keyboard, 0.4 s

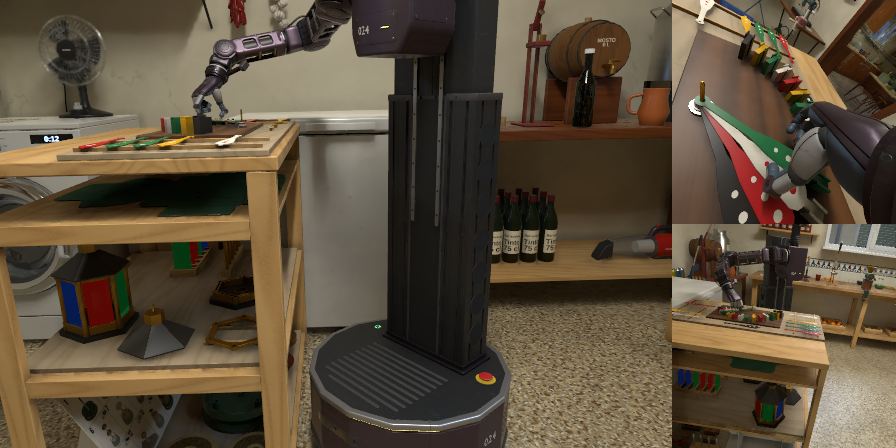R -340 71 1360, 12 99 -8, -59 0 -80, 31, tips 15 7 92, 13 65 91, 5 36 62, -8 34 55, -18 32 50. Base. Camera 944, -1 27 96, 100 2 0

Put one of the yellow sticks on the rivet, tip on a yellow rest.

> r38 x6 thumb -1 6 -2
